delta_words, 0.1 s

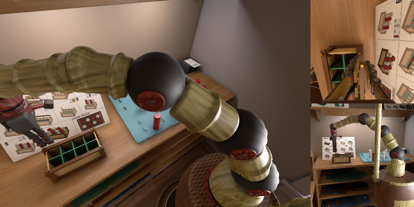R -389 527 289, 0 100 2, -54 -1 84, 11. Base. Camera 1458, 5 72 69, 100 -7 0

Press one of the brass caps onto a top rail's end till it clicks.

R left 16 down 7 near 13 tipaway 0 close 11 B500500500
